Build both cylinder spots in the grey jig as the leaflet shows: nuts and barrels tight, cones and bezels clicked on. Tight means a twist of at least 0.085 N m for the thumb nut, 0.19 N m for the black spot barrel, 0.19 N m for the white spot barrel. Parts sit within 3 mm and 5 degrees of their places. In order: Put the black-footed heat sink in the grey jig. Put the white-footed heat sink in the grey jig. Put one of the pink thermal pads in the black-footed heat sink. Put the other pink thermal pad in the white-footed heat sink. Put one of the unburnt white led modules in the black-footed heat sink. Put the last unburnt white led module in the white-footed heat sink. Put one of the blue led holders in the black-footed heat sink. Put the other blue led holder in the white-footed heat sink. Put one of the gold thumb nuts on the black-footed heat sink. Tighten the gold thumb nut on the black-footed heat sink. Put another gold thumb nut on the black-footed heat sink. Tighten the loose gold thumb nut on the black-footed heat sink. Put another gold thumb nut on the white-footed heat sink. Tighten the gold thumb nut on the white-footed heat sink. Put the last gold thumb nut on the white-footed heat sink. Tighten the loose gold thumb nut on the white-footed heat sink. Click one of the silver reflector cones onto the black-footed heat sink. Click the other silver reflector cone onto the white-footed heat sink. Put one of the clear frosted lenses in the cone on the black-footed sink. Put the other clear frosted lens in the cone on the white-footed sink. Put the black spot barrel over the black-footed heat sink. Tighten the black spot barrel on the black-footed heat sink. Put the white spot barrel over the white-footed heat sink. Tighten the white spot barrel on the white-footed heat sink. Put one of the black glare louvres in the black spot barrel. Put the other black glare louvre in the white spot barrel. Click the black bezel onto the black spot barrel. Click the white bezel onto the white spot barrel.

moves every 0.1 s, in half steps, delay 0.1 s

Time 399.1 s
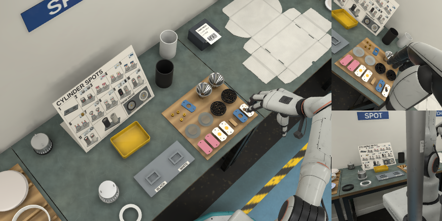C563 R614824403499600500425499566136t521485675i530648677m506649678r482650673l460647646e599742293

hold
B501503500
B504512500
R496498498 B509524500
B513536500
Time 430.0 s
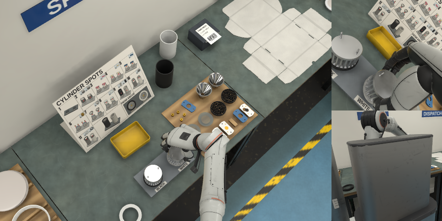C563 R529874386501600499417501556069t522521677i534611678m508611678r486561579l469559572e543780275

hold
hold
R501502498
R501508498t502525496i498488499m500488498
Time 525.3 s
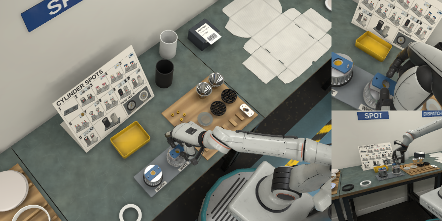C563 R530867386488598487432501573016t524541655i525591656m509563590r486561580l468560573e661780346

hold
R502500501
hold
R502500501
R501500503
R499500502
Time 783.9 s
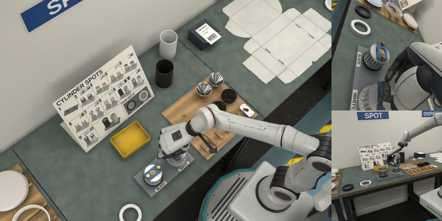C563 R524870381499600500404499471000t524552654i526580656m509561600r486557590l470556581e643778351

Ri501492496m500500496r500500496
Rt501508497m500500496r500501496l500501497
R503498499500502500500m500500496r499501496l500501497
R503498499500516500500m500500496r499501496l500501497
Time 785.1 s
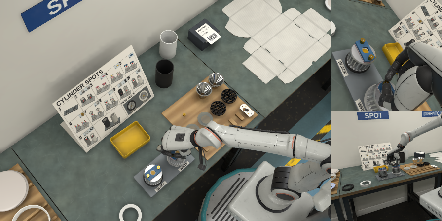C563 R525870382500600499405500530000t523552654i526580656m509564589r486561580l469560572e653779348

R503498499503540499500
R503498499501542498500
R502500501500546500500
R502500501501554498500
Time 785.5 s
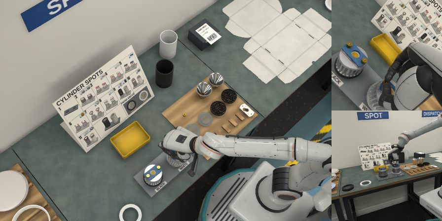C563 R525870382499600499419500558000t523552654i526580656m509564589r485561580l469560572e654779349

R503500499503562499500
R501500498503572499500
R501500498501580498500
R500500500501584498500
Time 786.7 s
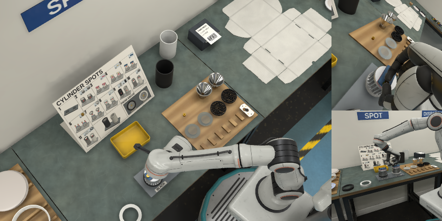C563 R525870380499600501566500575000t523552654i526580656m509564589r485561580l469560572e610784351

Rt500499500i500499500
Ri500501500
Rt500498499i500502499
Rt500498499i500502499
Rt500497500i500503500
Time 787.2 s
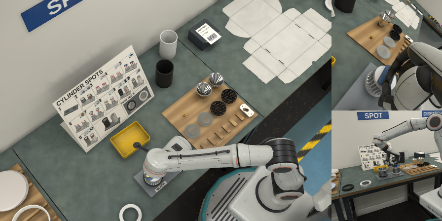C563 R525870380500600500567500574002t524550654i526582656m509564589r485561580l469560572e608784352

Rt500497500i500503500
Rt500498501i499503500m500499504r500499502l500499502
Rm500498509r500500505l501497507
Rt501499501m500497511r500499506l501498505
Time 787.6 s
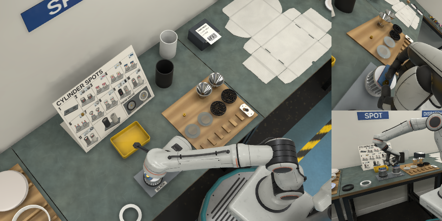C563 R525870380500600500567500574006t523547654i525586656m509563592r486560581l468559574e608784352

Rm499499509r501495506l501498507
Rm499500503r500496506l501499506
Rm500500503r500499506l501498504
Rm500500503r500501505l501500502
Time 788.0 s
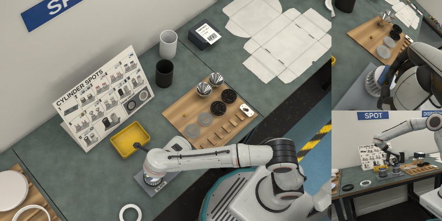C563 R525870380500600500567500574007t524546655i525587656m509561602r486556590l470556583e608784352

Rl500500501
R502496501500490500500m500501502
R502490501498474499500
R504490502498452499500
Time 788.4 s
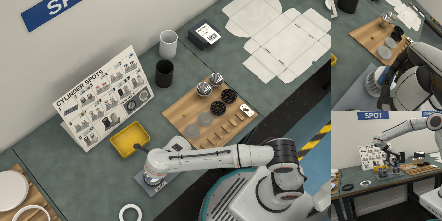C563 R525870380500600500563500578007t524546655i525587656m509561605r486557594l469556584e609784352

R503494504499430502500
R503496504499416502500
R503496504499414502500
R504498502501412503500
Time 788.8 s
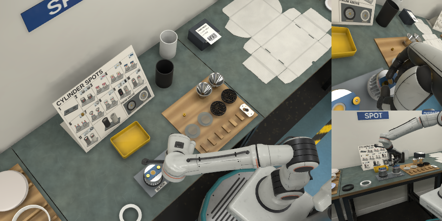C563 R525869381501600499513501599007t524546655i525587656m509562605r486557594l469556584e623780351

R504498502500412504500
R503496504498416504500
R501496503498416504500
R501496503500424504500
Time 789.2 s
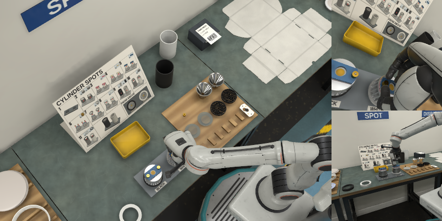C563 R525869381502600499449502586007t524546655i525587656m509562605r486557594l469556584e643778352

R501496503500440504500
R501496503500450504500
R501498503498454504500
R501496503498454504500
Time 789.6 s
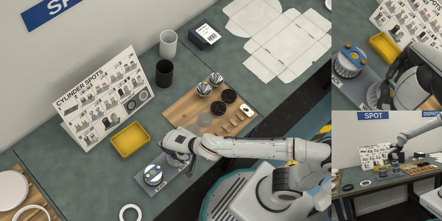C563 R525869381502600500416501554007t524546655i525587656m509562605r486557594l469556584e653778350

R500498504498458504500
R500498504499460502500
R501498503499460502500
R501498503499458502500
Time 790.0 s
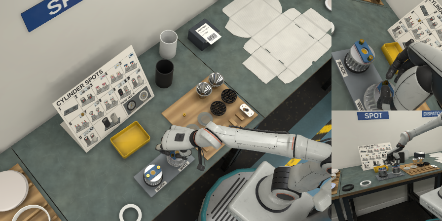C563 R525869381501600500403501523007t524546655i525587656m509562605r486557594l469556584e653779348

R499500502497458501500
R499500502497458501500
R499498502497456501500
R500502500497460501500
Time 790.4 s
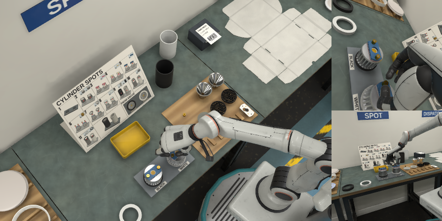C563 R524869381500600500400500491007t524546655i525587656m509562605r486557594l469556584e649778349

R497506501499468502500
R499506502500482500500
R502502501498494499500
hold
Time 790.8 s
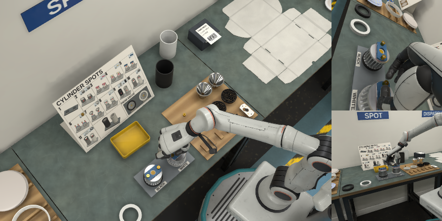C563 R524870381500600501404500471007t524546655i525587656m509562605r486557594l469556584e643778351

Rt500501500i500499500
Rt500505500i501496501
hold
Rt500504500i500495500
Rt500498500i500494500
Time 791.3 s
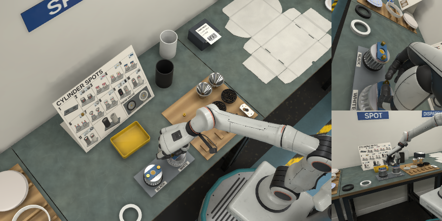C563 R524870381500600500404500471002t524550655i526584657m509562605r486557594l469556584e643778351

Ri500494500
Rt500502498i500498498m500500499r500500499l501500500
Rt501507497i501496496m500500496r500500496l501501497
Rt501510496i501494495m500499495l501501496
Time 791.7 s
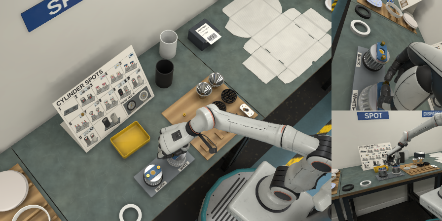C563 R524870381500600500404500471001t524549655i526580657m509562605r486557594l470556584e643778351

R502498501m500500495r500500496
Ri502492496m500500495r500500496l501501497
Rt501508497m500500496r500500496l501501497
Ri501492497m500500496r500501496l500501497
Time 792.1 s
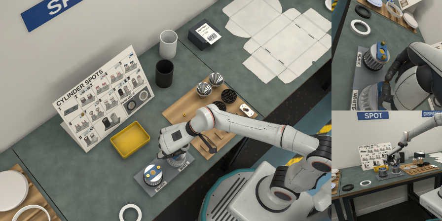C563 R524870381500600500404500471000t525552654i526580656m509562598r486557588l470557580e643778351

Rm500500496r500501496l500501497
R502498501500514500500m500500496r499501496l500501497
R504498502500534500500m500500496r499501496l500501497
R504500500500546500500
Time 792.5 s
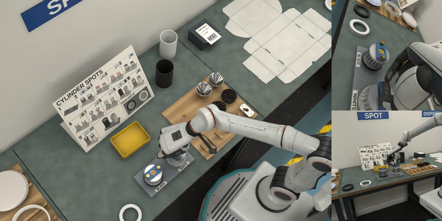C563 R524870381500600500403500475000t524552654i526580656m509562593r486558583l470558575e644778351

R504500500502548501500m500502498r500502498l500501498
R504500500502544501500
R504498500501540503500
R502500501502538501500m500501499r499502499
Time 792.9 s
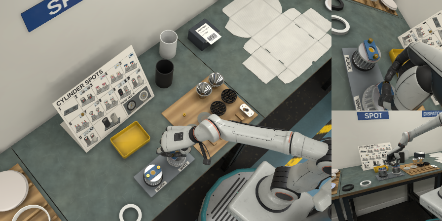C563 R525870381500600499401500510000t524552654i526580656m509563590r486560580l469560573e651778348

R503500499502540501500
R503500499500540500500
R503498499500542500500
R502500501503542499500
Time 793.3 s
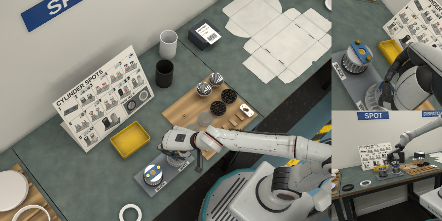C563 R525870382499600499408500540000t524552654i526580656m509564589r485561580l469560572e654779348

R502500501503542499500
R503500499501552498500
R503500499501562498500
R503500499501570498500
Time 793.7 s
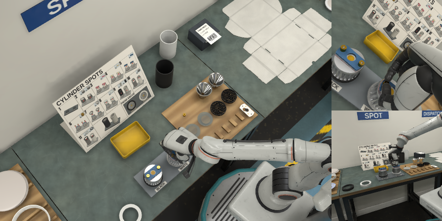C563 R525870382499600499428500570000t524552654i526580656m509564589r485561580l469560572e652778350

R503500499501578498500
R503500499501582498500
R501500498502584496500
R501500498500584496500
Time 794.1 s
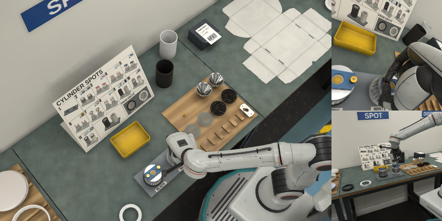C563 R526870381498600500479500598000t524552654i526580657m509564589r485561580l469560572e639778352

R501500498499584497500t503509497i502491496
R502500496499586497500
R500500496497586496500
R499502497497564496500
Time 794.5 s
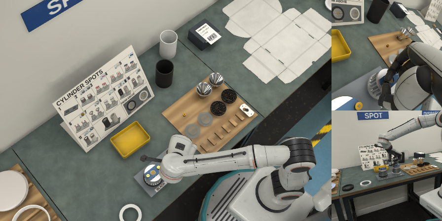C563 R526870381498600501542500591000t524552655i526580657m509564589r485561580l469560572e618781351

R500502500497530496500
Rt501504498i501495498
R503502499499500497500t499500500i500499500
Rt500499500i500501500
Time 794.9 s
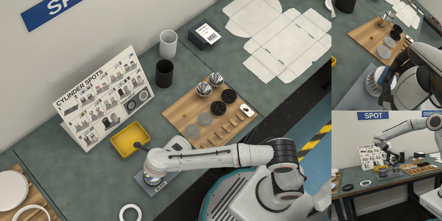C563 R525870380499600500567501574000t524552655i527580657m509564589r485561580l469560572e609784352

Rt500498500i499502500
Rt501498500i500502500
Rt501497500i500502500
Rt500496500i499506499m500498506r500497504l501497503
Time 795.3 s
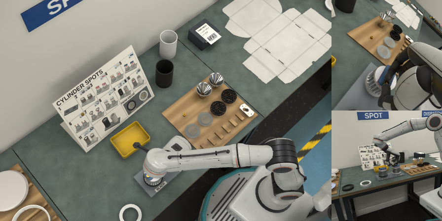C563 R525870380500600500567500574002t524550655i526582658m509564589r485561580l469560572e608784352

Ri499506499m500497510r501496505l500498504
Ri499504499m500497511r500497509l501497508
Ri499500500m499500509r500499507l501499505
Ri500499500m499501506r500500506
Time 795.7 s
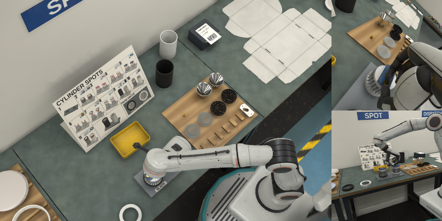C563 R525870380500600500567500574007t524546655i525588657m509561599r486557586l469557577e608784352

Rm500501503r500500503l500500502
Rm500500502r500500503l500500502
Ri500499500r500500503l500500502
Rr500500502l501500502
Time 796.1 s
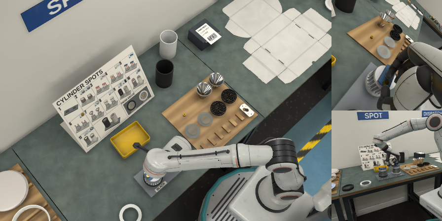C563 R525870380500600500567500574008t524546655i525588657m509561605r486557592l469556582e608784352

R504496502500492500500
R504492502498478499500l501499502
R504490502498456499500
R503494504499432502500
